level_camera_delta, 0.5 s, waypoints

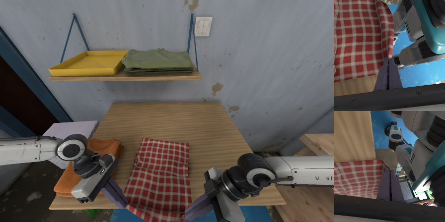R 76 499 62, -56 80 -22, -5 -30 -95, 1. L -156 499 91, 41 85 -33, -14 -30 -94, 2. Base. Head 0 40. Camera 1384, 0 64 77, 100 0 0

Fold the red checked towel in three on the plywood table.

R505461545515502502499 L504462546514498492499 B500500500
